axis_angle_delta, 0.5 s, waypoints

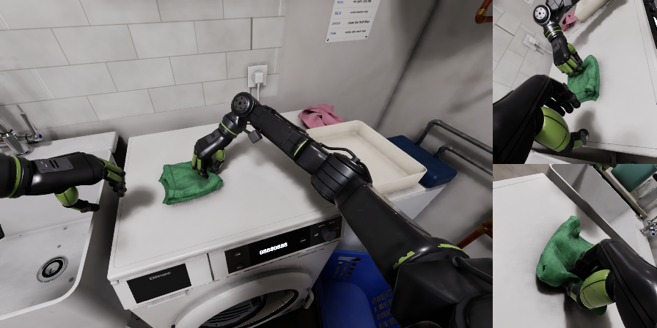R 570 -63 868, -1 12 -99, -11 99 12, 2, tips 16 41 122, 20 58 124, 4 59 123, -12 57 121, -28 60 109. L 449 159 976, 22 -5 -97, -45 88 -15, 35, tips 15 -22 124, 21 -72 125, 4 -71 125, -12 -72 122, -27 -74 109. Base. Head -18 42. Camera 101 -25 1317, 71 -23 -67, -31 -95 0

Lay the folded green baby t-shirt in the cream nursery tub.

right position: -0.2 0.4 0.3; rotation: -0.82 0.57 0.03 0.5; gripper: 0.0; thumb: 0.0 0.9 -0.3; index: 0.0 -0.6 -0.2; middle: 0.0 -0.2 0.0; ring: 0.0 -0.3 0.1; little: 0.1 -0.2 0.0
left position: 0.0 0.0 0.0; gripper: 3.5; thumb: 0.0 0.0 0.0; middle: 0.0 0.0 0.0; ring: 0.0 0.0 0.0; little: 0.0 0.0 0.0
base: 0.0 0.0 0.0
